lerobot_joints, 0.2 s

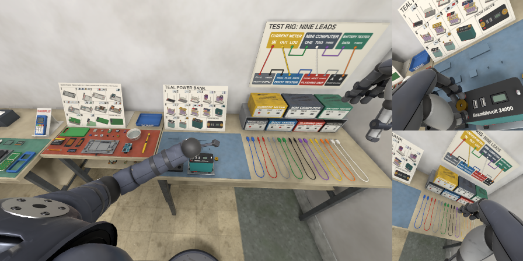R joints 113 53 -69 120 -93 102 -114, 444 -193 560, 0 0 -100, 100 0 0, 96, tips 15 -12 123, 21 106 124, 4 106 125, -13 107 122, -28 104 102. L joints 25 28 -43 105 2 -93 75, 525 199 123, 1 -1 -100, -83 -55 0, 19, tips 14 -28 124, 24 -61 126, 7 -63 125, -10 -40 66, -21 -39 60. Torso joints 880. Base. Camera 126 28 740, 66 24 -71, 34 -94 0
{"right_j1.pos": 112.9, "right_j2.pos": 52.7, "right_j3.pos": -69.4, "right_j4.pos": 120.5, "right_j5.pos": -92.7, "right_j6.pos": 102.3, "right_j7.pos": -114.1, "right_grip.pos": 100, "right_thumb_x.pos": 14.9, "right_thumb_y.pos": -12.0, "right_thumb_z.pos": 123.1, "right_index_x.pos": 21.1, "right_index_y.pos": 105.7, "right_index_z.pos": 124.2, "right_middle_x.pos": 3.9, "right_middle_y.pos": 106.2, "right_middle_z.pos": 125.3, "right_ring_x.pos": -12.5, "right_ring_y.pos": 106.7, "right_ring_z.pos": 121.6, "right_little_x.pos": -28.2, "right_little_y.pos": 104.4, "right_little_z.pos": 102.2, "left_j1.pos": 24.9, "left_j2.pos": 28.2, "left_j3.pos": -43.0, "left_j4.pos": 105.1, "left_j5.pos": 1.9, "left_j6.pos": -93.5, "left_j7.pos": 74.5, "left_grip.pos": 20, "left_thumb_x.pos": 14.0, "left_thumb_y.pos": -27.8, "left_thumb_z.pos": 124.4, "left_index_x.pos": 23.9, "left_index_y.pos": -61.2, "left_index_z.pos": 125.6, "left_middle_x.pos": 6.5, "left_middle_y.pos": -62.5, "left_middle_z.pos": 125.3, "left_ring_x.pos": -9.6, "left_ring_y.pos": -40.4, "left_ring_z.pos": 65.8, "left_little_x.pos": -21.0, "left_little_y.pos": -39.3, "left_little_z.pos": 59.7, "t1.pos": 880.2, "forward.pos": 0.0, "left.pos": 0.0, "turn_left.pos": 0.0}

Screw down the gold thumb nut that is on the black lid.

{"right_j1.pos": 112.9, "right_j2.pos": 52.4, "right_j3.pos": -69.5, "right_j4.pos": 120.4, "right_j5.pos": -92.8, "right_j6.pos": 102.3, "right_j7.pos": -113.9, "right_grip.pos": 100, "right_thumb_x.pos": 14.9, "right_thumb_y.pos": -11.9, "right_thumb_z.pos": 123.1, "right_index_x.pos": 21.1, "right_index_y.pos": 105.6, "right_index_z.pos": 124.3, "right_middle_x.pos": 3.9, "right_middle_y.pos": 106.2, "right_middle_z.pos": 125.3, "right_ring_x.pos": -12.6, "right_ring_y.pos": 106.7, "right_ring_z.pos": 121.6, "right_little_x.pos": -28.2, "right_little_y.pos": 104.3, "right_little_z.pos": 102.2, "left_j1.pos": 25.3, "left_j2.pos": 26.0, "left_j3.pos": -42.8, "left_j4.pos": 103.6, "left_j5.pos": -0.3, "left_j6.pos": -97.2, "left_j7.pos": 77.4, "left_grip.pos": 15, "left_thumb_x.pos": 16.0, "left_thumb_y.pos": -34.8, "left_thumb_z.pos": 122.5, "left_index_x.pos": 22.9, "left_index_y.pos": -60.2, "left_index_z.pos": 124.6, "left_middle_x.pos": 6.5, "left_middle_y.pos": -61.5, "left_middle_z.pos": 124.3, "left_ring_x.pos": -9.7, "left_ring_y.pos": -40.4, "left_ring_z.pos": 63.8, "left_little_x.pos": -21.0, "left_little_y.pos": -39.3, "left_little_z.pos": 57.7, "t1.pos": 880.2, "forward.pos": 0.1, "left.pos": 0.0, "turn_left.pos": 0.0}
